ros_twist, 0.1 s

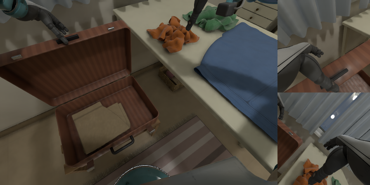R 608 -244 954, 47 14 -87, 83 26 49, 96, tips 15 -12 123, 22 106 124, 4 106 125. L 735 162 856, -9 -44 -89, -97 -17 18, 96, tips 15 12 123, 21 -106 124, 4 -107 125. Base. Head -14 58. Camera 242 -17 1125, 51 -13 -85, -24 -97 0

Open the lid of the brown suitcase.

right_twist: {linear: {x: 0.000, y: 0.000, z: 0.000}, angular: {x: 0.00, y: 0.00, z: 0.00}}
right_gripper: {position: 0.096}
right_thumb: {thumb_x: 0.000, thumb_y: 0.000, thumb_z: 0.000}
right_index: {index_x: 0.000, index_y: 0.000, index_z: 0.000}
right_middle: {middle_x: 0.000, middle_y: 0.000, middle_z: 0.000}
left_twist: {linear: {x: 0.012, y: 0.008, z: 0.001}, angular: {x: 0.00, y: 0.00, z: 0.00}}
left_gripper: {position: 0.096}
left_thumb: {thumb_x: 0.000, thumb_y: 0.000, thumb_z: 0.000}
left_index: {index_x: 0.000, index_y: 0.000, index_z: 0.000}
left_middle: {middle_x: 0.000, middle_y: 0.000, middle_z: 0.000}
cmd_vel: {linear: {x: 0.000, y: 0.000}, angular: {z: 0.00}}
head: {pan: 0.00, tilt: 0.00}
